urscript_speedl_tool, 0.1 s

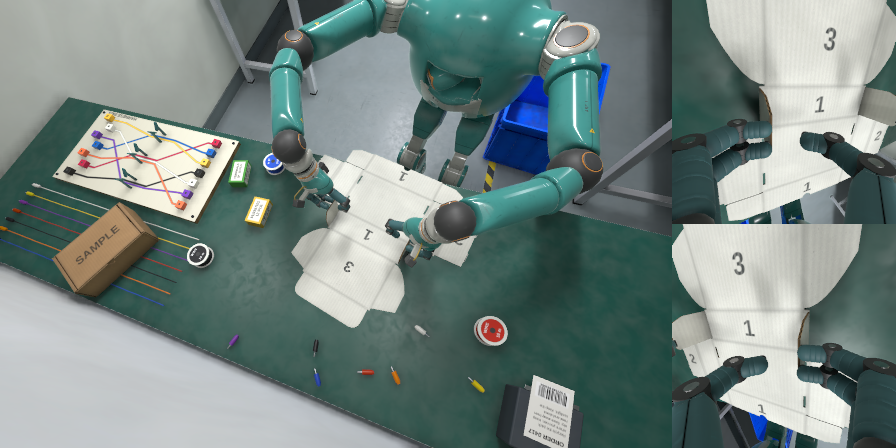R -89 749 369, 32 93 -18, -80 37 48, 28, tips 0 -24 130, 12 21 129, -12 20 129. L 82 751 265, -30 93 19, -79 -36 50, 26, tips 0 24 129, 12 -19 128, -12 -19 128. Base. Camera 824, -11 91 39, 99 12 0

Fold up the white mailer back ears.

speedl(in_tool([0.002, -0.098, 0.086, 0.67, 0.02, -0.03]), a=5) # right
rq_move(199) # right
set_thumb([0.000, 0.000, 0.000]) # right
set_index([0.000, 0.000, 0.009]) # right
set_middle([0.000, 0.000, 0.000]) # right
speedl(in_tool([-0.001, 0.098, 0.084, -0.72, 0.02, 0.01]), a=5) # left
rq_move(200) # left
set_thumb([0.000, 0.000, 0.000]) # left
set_index([0.000, 0.000, 0.000]) # left
set_middle([0.000, 0.000, 0.000]) # left
set_base([0.000, 0.000, 0.00])
